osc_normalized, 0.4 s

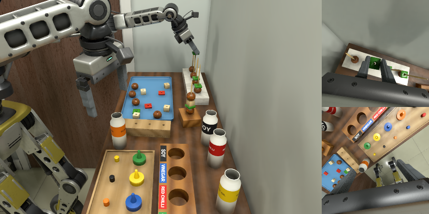R 496 -100 261, 1 9 -100, -24 -97 -9, 110. L 629 537 178, 55 20 -81, 35 -94 0, 28. Base. Camera 743 -558 551, -21 82 -53, 97 25 0

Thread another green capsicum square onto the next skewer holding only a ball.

[0.000, 0.000, 0.000, 0.000, 0.000, 0.000, -1.00, 0.003, 0.005, -0.212, 0.000, 0.000, 0.000, 0.56, 0.000, 0.000, 0.000]
